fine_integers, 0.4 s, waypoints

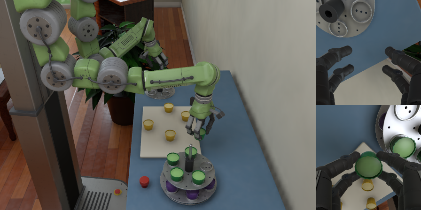R 569 -123 144, -1 1 -100, -60 -80 0, 25, tips 19 -20 146, 18 21 146, -18 22 146, -18 -20 146. L 344 452 111, 21 27 -94, -79 61 0, 54, tips 19 35 147, 18 -35 147, -18 -34 147, -18 34 147. Base. Camera 518 -1054 919, -9 81 -58, 99 12 0
56942,-12320,14418,-29745,9882,143,2544,1873,-2022,14628,1842,2122,14640,-1842,2157,14567,-1842,-2005,14615,34369,45198,11104,-12418,25295,2170,5382,1860,3472,14662,1842,-3510,14679,-1842,-3391,14655,-1842,3392,14652,0,0,0

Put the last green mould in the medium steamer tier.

60232,-20865,15263,-30777,6014,-8,1082,1853,-1161,14326,1842,894,14284,-1842,1050,14198,-1842,-838,14238,34377,45188,11105,-12423,25299,2168,5350,1864,3449,14658,1842,-3558,14675,-1842,-3377,14653,-1842,3378,14649,1,1,-1
